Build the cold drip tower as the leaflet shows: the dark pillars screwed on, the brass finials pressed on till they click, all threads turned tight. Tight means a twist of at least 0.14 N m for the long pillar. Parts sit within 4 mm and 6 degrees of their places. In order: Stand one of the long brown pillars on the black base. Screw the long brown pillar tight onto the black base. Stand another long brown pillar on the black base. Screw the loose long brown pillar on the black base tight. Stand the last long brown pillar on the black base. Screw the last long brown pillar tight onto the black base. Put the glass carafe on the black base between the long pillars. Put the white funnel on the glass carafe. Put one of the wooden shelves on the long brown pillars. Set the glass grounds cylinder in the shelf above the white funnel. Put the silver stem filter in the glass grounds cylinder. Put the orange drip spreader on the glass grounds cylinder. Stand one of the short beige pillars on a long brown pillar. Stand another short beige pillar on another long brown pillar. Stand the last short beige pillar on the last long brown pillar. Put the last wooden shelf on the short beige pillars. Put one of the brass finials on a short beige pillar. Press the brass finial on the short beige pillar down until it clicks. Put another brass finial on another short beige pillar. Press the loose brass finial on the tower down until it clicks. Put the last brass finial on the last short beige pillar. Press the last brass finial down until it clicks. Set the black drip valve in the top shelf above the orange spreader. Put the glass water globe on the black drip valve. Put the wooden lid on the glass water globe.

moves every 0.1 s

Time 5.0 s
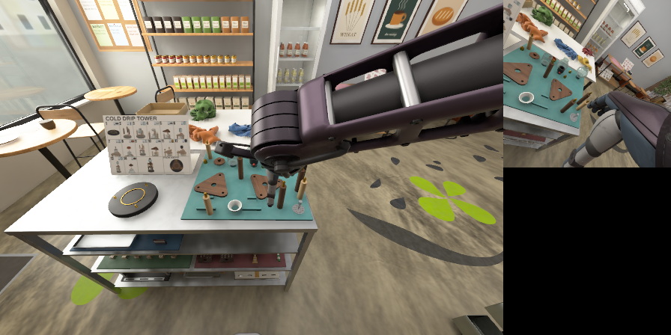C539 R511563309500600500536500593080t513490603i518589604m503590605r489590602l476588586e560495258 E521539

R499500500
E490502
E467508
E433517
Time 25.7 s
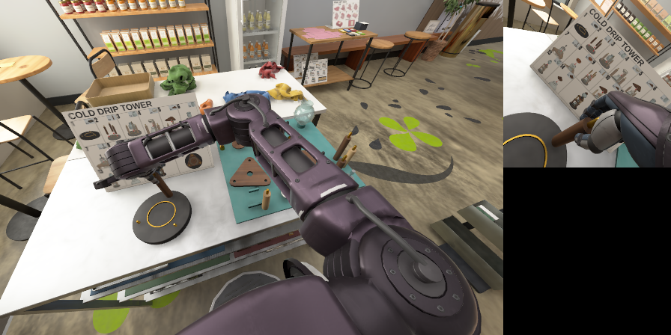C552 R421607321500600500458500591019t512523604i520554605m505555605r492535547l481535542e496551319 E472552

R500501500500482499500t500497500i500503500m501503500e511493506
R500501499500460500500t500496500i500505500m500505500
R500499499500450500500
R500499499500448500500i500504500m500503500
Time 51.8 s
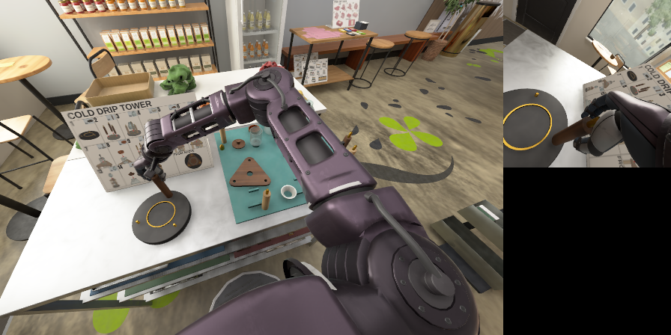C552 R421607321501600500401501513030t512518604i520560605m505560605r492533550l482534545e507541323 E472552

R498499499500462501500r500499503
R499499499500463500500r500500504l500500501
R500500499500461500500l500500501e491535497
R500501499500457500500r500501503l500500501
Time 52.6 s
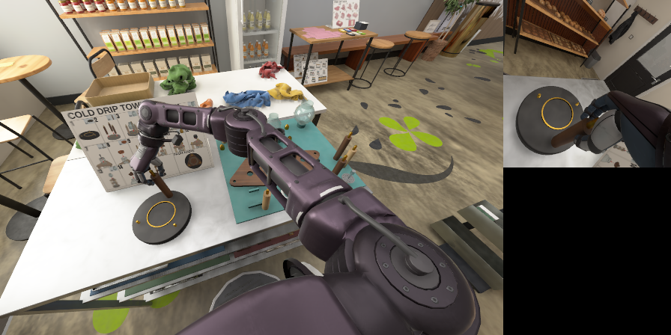C552 R421607321500600499441499419022t512521605i520557605m505556605r492534555l482533549e495558317 E472552

R500500500501505500500t500499500i500496500e505494503
R500500500501530499500i500496500
R500500500501546499500t501506499i500499500m500498499
R501499499501547501500t501512497i499497499m500495498r500500498l501501499
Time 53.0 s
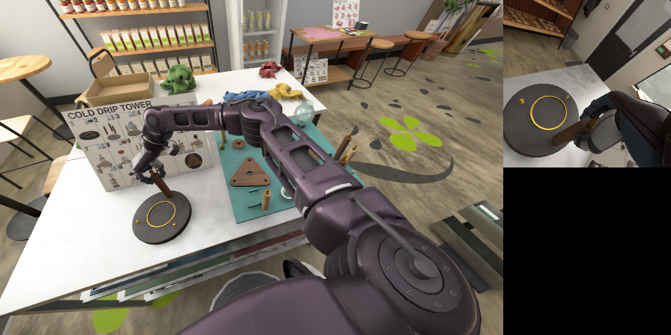C552 R421607321501600500411501454020t512522605i520555605m505555606r492534555l482533549e503555321 E472552

R500499499501544501500t502517496i499495498m500493497l501501498
R500499499500542501500t502514496i499494498r500500497
R500498498500539501500t502514496i499492498m500491496l500500498e501471499
R500499498500538501500r500500498l500500498e497484498
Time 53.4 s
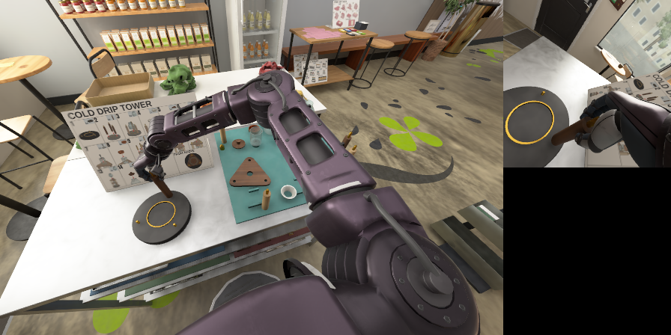C552 R422607321501600500401501513018t512524604i520555605m505554605r492534552l482533547e508543323 E472552

R499499498500541500500r500500498
R499498498500545501500r500500498l500500498
R499498498500549501500
R499498499500552500500t502513496i499494498m500493497r500500498
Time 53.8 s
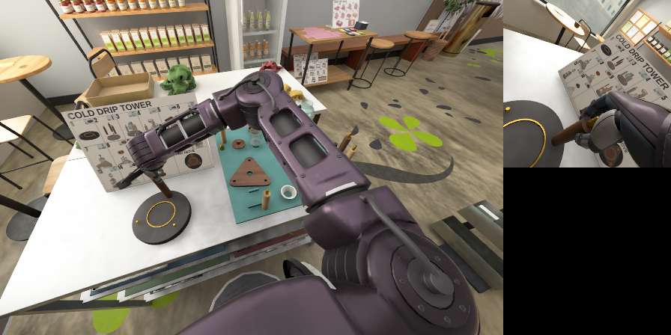C552 R421607321500600499431501572018t512524604i520555605m505554605r492534550l482533545e502542321 E472552

R499498499501539500500t501506499i499497499m500497499r500500499
R499498498501518500500t500500499i500501500m500501500r500500501l500500501e486498493
R499498499500491500500t500498500i500503500m500503500
R500499499500468500500t501496500i500505500m500505500
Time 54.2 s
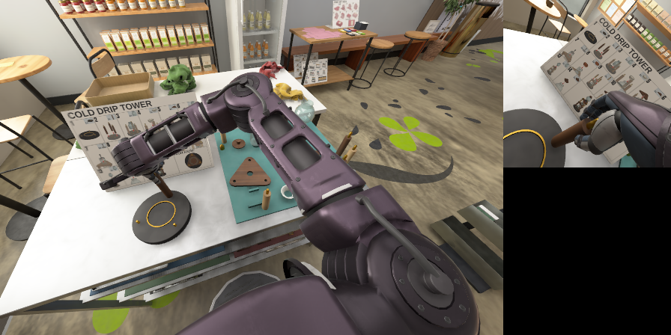C552 R421606321500600500439500579022t512521604i520556605m505556605r492534551l482533546e498542319 E472552

R501500499500456499500t501495500i500506500m500507500r500500502l500500501e526498511
R501500499500453499500m500505500l501499502
R500499499500455500500t501498500
R499500499499459501500r500500502l501499502
